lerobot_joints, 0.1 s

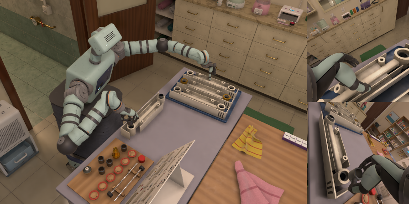R joints 49 79 -4 143 113 -108 83, 419 -222 949, 0 0 -100, 93 36 0, 16, tips 14 19 91, 14 58 92, 5 38 53. L joints 100 56 -73 52 90 -99 138, 748 381 930, 32 -16 -94, -17 -98 11, 66, tips 13 0 104, 18 -79 105, 3 -79 105. Torso joints 137. Base. Camera 821 -1034 1968, -23 68 -69, 93 36 4
{"right_j1.pos": 49.0, "right_j2.pos": 78.6, "right_j3.pos": -4.1, "right_j4.pos": 143.3, "right_j5.pos": 112.8, "right_j6.pos": -107.8, "right_j7.pos": 82.7, "right_grip.pos": 20, "right_thumb_x.pos": 14.3, "right_thumb_y.pos": 18.9, "right_thumb_z.pos": 90.8, "right_index_x.pos": 14.1, "right_index_y.pos": 57.8, "right_index_z.pos": 92.1, "right_middle_x.pos": 5.0, "right_middle_y.pos": 37.5, "right_middle_z.pos": 53.2, "left_j1.pos": 100.4, "left_j2.pos": 55.9, "left_j3.pos": -73.0, "left_j4.pos": 52.2, "left_j5.pos": 90.4, "left_j6.pos": -98.6, "left_j7.pos": 137.9, "left_grip.pos": 82, "left_thumb_x.pos": 12.9, "left_thumb_y.pos": -0.3, "left_thumb_z.pos": 104.4, "left_index_x.pos": 17.9, "left_index_y.pos": -78.7, "left_index_z.pos": 105.3, "left_middle_x.pos": 3.5, "left_middle_y.pos": -78.6, "left_middle_z.pos": 105.0, "t1.pos": 136.8, "forward.pos": 0.0, "left.pos": 0.0, "turn_left.pos": 0.0}

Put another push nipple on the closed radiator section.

{"right_j1.pos": 47.1, "right_j2.pos": 73.8, "right_j3.pos": -6.3, "right_j4.pos": 144.0, "right_j5.pos": 108.3, "right_j6.pos": -107.6, "right_j7.pos": 79.5, "right_grip.pos": 1, "right_thumb_x.pos": 14.1, "right_thumb_y.pos": 23.4, "right_thumb_z.pos": 88.7, "right_index_x.pos": 15.3, "right_index_y.pos": 50.2, "right_index_z.pos": 89.5, "right_middle_x.pos": 5.0, "right_middle_y.pos": 37.6, "right_middle_z.pos": 53.2, "left_j1.pos": 100.4, "left_j2.pos": 56.1, "left_j3.pos": -72.9, "left_j4.pos": 52.4, "left_j5.pos": 90.5, "left_j6.pos": -98.7, "left_j7.pos": 138.0, "left_grip.pos": 82, "left_thumb_x.pos": 13.0, "left_thumb_y.pos": 0.0, "left_thumb_z.pos": 104.3, "left_index_x.pos": 17.6, "left_index_y.pos": -78.3, "left_index_z.pos": 105.7, "left_middle_x.pos": 3.5, "left_middle_y.pos": -78.5, "left_middle_z.pos": 104.7, "t1.pos": 136.5, "forward.pos": -0.1, "left.pos": -0.1, "turn_left.pos": 0.0}
